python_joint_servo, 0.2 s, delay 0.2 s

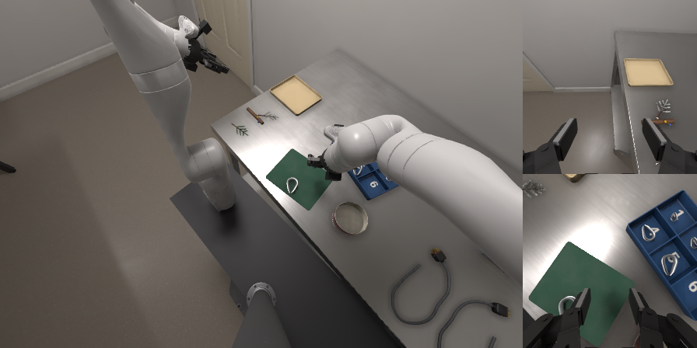R joints 73 30 13 101 3 31 -25, 342 139 100, 27 22 -94, 63 -78 0, 54. L joints -72 23 12 116 -61 64 128, 340 657 167, 72 -13 -68, -12 -99 6, 85. Camera -14 45 685, 29 32 -90, 74 -68 0
right.servo_j([1.269, 0.517, 0.231, 1.762, 0.052, 0.543, -0.444])
right.gripper.move(0.054)
left.servo_j([-1.260, 0.397, 0.210, 2.031, -1.061, 1.119, 2.242])
left.gripper.move(0.085)

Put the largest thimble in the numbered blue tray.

right.servo_j([1.446, 0.566, 0.251, 1.764, 0.076, 0.519, -0.573])
